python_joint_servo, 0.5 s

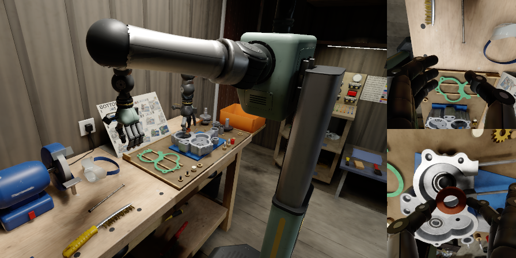R joints 92 17 -115 92 -66 1 -124, 516 -76 125, -1 -1 -100, 32 -95 1, 47, tips 0 -34 145, 23 91 138, 0 31 147, -23 82 143. L joints 113 66 -121 115 -77 4 -43, 451 372 231, -1 0 -100, 100 0 -1, 42, tips 0 31 144, 23 -30 146, 0 -29 146, -23 -29 146. Torso joints 919. Base. Camera -198 833 632, 54 -74 -40, -80 -60 4
right.servo_j([1.606, 0.301, -2.005, 1.605, -1.158, 0.020, -2.165])
right.gripper.move(0.047)
right.move_thumb(0.000, -0.034, 0.145)
right.move_index(0.023, 0.091, 0.138)
right.move_middle(0.000, 0.031, 0.147)
right.move_ring(-0.023, 0.082, 0.143)
left.servo_j([1.966, 1.147, -2.105, 2.002, -1.352, 0.075, -0.756])
left.gripper.move(0.042)
left.move_thumb(0.000, 0.031, 0.144)
left.move_index(0.023, -0.030, 0.146)
left.move_middle(0.000, -0.029, 0.146)
left.move_ring(-0.023, -0.029, 0.146)
torso.move(0.919)
base.move(0.000, 0.000, 0.000)

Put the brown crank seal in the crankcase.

right.servo_j([1.539, 0.220, -2.033, 1.476, -1.108, 0.009, -2.221])
right.gripper.move(0.033)
right.move_thumb(0.000, -0.028, 0.144)
right.move_index(0.023, 0.092, 0.139)
right.move_middle(0.000, 0.022, 0.145)
left.move_index(0.023, -0.029, 0.146)
